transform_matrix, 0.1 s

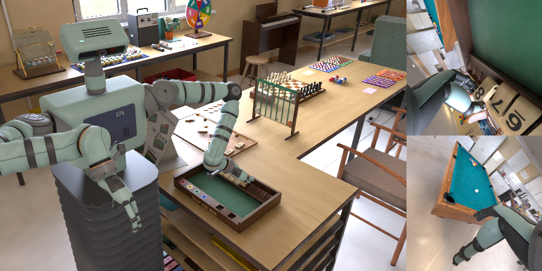R 435 -174 381, 0 0 -100, 100 0 0, 81, tips 13 -10 103, 20 89 104, 5 90 105. L 289 488 89, -16 82 -54, -98 -8 16, 22, tips 12 -21 104, 19 -56 105, 5 -56 105. Base. Camera 1020 -470 973, -63 60 -50, 68 73 1
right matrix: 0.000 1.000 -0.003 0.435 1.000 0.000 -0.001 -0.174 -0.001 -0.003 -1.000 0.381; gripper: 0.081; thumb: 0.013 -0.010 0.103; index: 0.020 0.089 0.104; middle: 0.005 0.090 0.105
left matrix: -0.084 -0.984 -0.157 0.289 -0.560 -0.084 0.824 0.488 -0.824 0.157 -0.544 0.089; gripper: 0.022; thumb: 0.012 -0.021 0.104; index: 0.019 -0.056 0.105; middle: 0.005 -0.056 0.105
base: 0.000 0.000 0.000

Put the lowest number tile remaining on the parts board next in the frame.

right matrix: 0.000 1.000 -0.003 0.434 1.000 0.000 -0.001 -0.174 -0.001 -0.003 -1.000 0.381
left matrix: -0.082 -0.985 -0.151 0.290 -0.561 -0.080 0.824 0.489 -0.824 0.152 -0.547 0.087; gripper: 0.008; thumb: 0.013 -0.034 0.100; index: 0.019 -0.049 0.103; middle: 0.005 -0.050 0.103
